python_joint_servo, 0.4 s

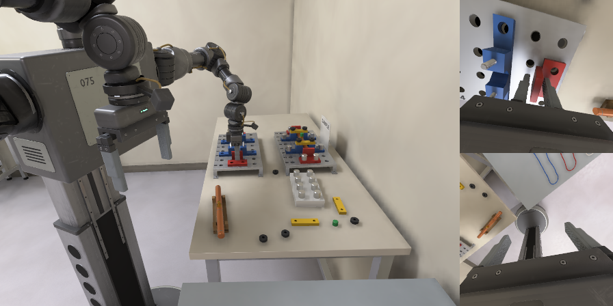R joints 119 27 -82 138 -84 33 -155, 352 -159 390, 0 0 -100, 0 -100 0, 110. L joints 77 95 -116 126 -56 -21 -42, 220 520 69, 0 0 -100, 40 -92 0, 27. Torso joints 860. Camera 680 -471 611, -40 81 -43, 90 42 -6
right.servo_j([2.069, 0.465, -1.425, 2.412, -1.463, 0.568, -2.700])
right.gripper.move(0.110)
left.servo_j([1.342, 1.653, -2.030, 2.195, -0.973, -0.363, -0.739])
left.gripper.move(0.027)
torso.move(0.860)

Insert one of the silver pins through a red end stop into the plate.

left.servo_j([1.343, 1.655, -2.027, 2.197, -0.976, -0.363, -0.739])
left.gripper.move(0.020)
